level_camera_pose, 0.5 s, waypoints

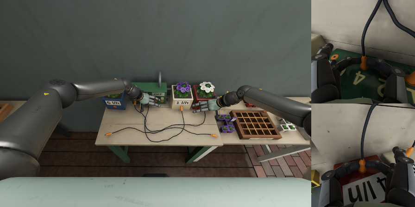R 341 732 473, -35 90 26, -94 -33 -12, 7, tips 0 -15 128, 23 78 146, 0 10 129, -23 78 145. L -49 732 524, 36 90 26, -93 34 14, 7, tips 0 15 128, 23 -78 145, 0 -10 130, -23 -78 145. Base. Head 0 54. Camera 1608, 0 81 58, 100 0 0
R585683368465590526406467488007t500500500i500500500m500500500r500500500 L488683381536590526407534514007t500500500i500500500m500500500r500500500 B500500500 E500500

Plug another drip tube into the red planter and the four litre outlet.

R585683368465590526406467488000t500499500i500499501m500499500 L488683380536590525407534514000t500501500m500501500 E499500
